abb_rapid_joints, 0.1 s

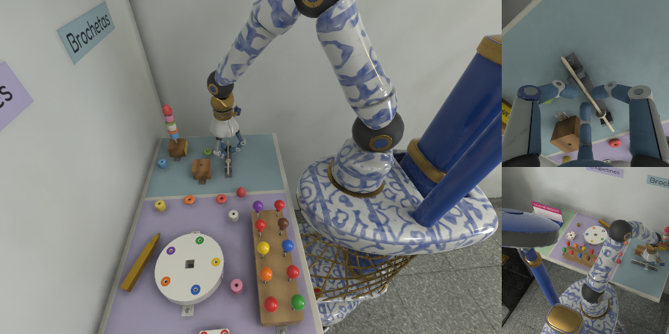R joints 15 29 -11 113 9 38 -153, 443 -175 22, 0 0 -100, -51 86 0, 22, tips 0 -21 133, 16 9 133, -16 9 133. Torso joints 519. Base. Camera 398 449 576, -5 -70 -71, -100 6 0
MoveAbsJ [15.2,29.2,-11.4,113.5,9.2,38.1,-153.3], vmax, fine, tool0;
g_MoveTo 22.2;
Set_thumb [0.0,-20.5,132.6];
Set_index [15.9,9.4,132.6];
Set_middle [-15.9,9.2,132.6];
Set_torso [519.4];
Set_base [0.0,0.0,0.0];

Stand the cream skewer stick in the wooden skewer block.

MoveAbsJ [15.4,29.7,-11.2,113.7,9.4,37.3,-153.4], vmax, fine, tool0;
g_MoveTo 13.9;
Set_thumb [0.0,-16.6,132.6];
Set_index [11.8,6.3,132.6];
Set_middle [-11.9,6.2,132.6];
Set_base [0.1,0.1,0.0];
